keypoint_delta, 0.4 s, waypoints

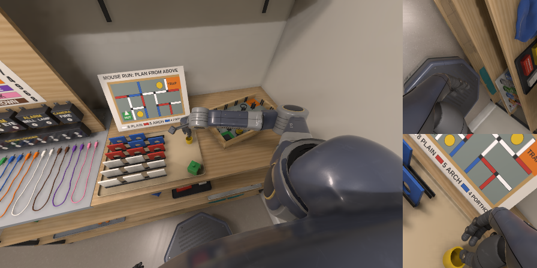R -71 551 427, 0 100 0, -48 0 88, 12, tips 15 33 124, 24 61 126, 6 60 125, -10 40 66, -21 39 60. L -256 780 -120, 87 14 47, 31 -90 -30, 96, tips 15 12 123, 21 -106 124, 4 -106 125, -13 -107 122, -28 -104 102. Base. Head -25 52. Camera 1466, 0 79 61, 100 0 0

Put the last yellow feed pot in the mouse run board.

R500508500497501506504501493t500505500i500494500m500495500r500500500l500500499 L500500500 B500500500
